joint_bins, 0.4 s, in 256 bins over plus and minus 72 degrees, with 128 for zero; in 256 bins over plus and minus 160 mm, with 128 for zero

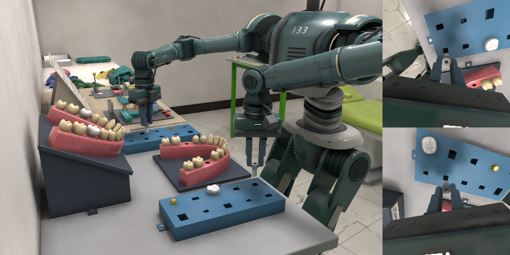R joints 80 40 -84 86 -98 89 -73, 522 -214 102, 1 0 -100, -88 -48 0, 18. L joints 104 57 -116 126 -92 74 -48, 357 218 102, -1 -1 -100, 90 -43 0, 18. Torso joints 431. Base. Camera 799 886 469, -35 -88 -33, -92 38 -2

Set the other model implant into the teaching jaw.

131 122 128 144 131 134 112 31 127 106 137 115 138 131 113 31 128 128 128 128
